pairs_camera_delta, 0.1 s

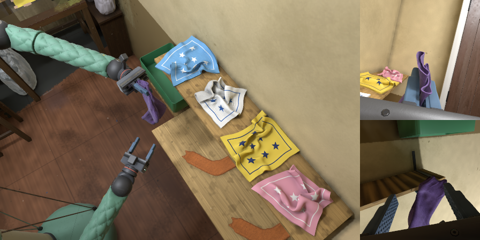R -155 106 1165, 43 -83 35, -89 -32 33, 75. L -117 -104 932, 65 48 -58, -72 63 -29, 4. Base. Camera 2079, -2 -43 -90

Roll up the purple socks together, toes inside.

R: position x=+0 y=+0 z=+0 | L: position x=-4 y=+0 z=+2 rotation rx=+0.7 ry=+1.2 rz=+2.7 grip=-1 | base forward=+0 left=+0 turn_left=+0.0
